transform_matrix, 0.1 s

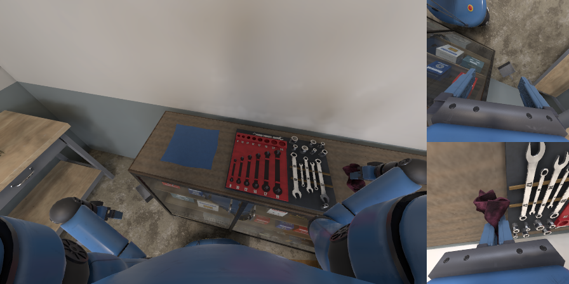R 364 -634 1112, 35 -9 -93, 24 97 0, 10. L 277 449 1004, 12 0 -99, 0 100 0, 94. Base. Camera 103 -3 1743, 60 -3 -80, -5 -100 0
right matrix: -0.905 0.242 0.350 0.364 0.225 0.970 -0.089 -0.634 -0.361 -0.001 -0.932 1.112; gripper: 0.010
left matrix: -0.992 0.003 0.122 0.277 0.003 1.000 0.001 0.449 -0.122 0.001 -0.992 1.004; gripper: 0.094
base: 0.000 0.000 0.000

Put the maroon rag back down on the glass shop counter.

right matrix: -0.915 0.287 0.284 0.354 0.274 0.958 -0.084 -0.650 -0.296 0.001 -0.955 1.075; gripper: 0.006
left matrix: -0.993 0.003 0.121 0.278 0.004 1.000 0.001 0.449 -0.121 0.001 -0.993 1.003
